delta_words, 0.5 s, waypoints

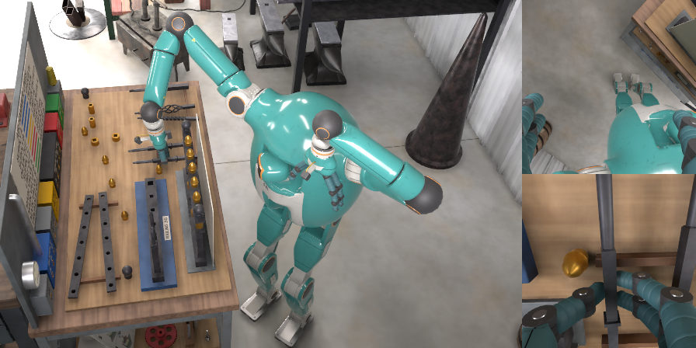R -262 1550 1486, 13 99 4, -21 -1 98, 5, tips 0 -10 144, 12 12 146, -12 12 146. L 211 1170 1031, 0 100 0, -78 0 63, 126, tips 0 75 145, 12 -74 147, -12 -74 147. Base. Camera 2446, 4 73 68, 100 -6 0

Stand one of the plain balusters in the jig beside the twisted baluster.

R up 51 close 5t500539470i500466479m500467480 L right 0 B500500500
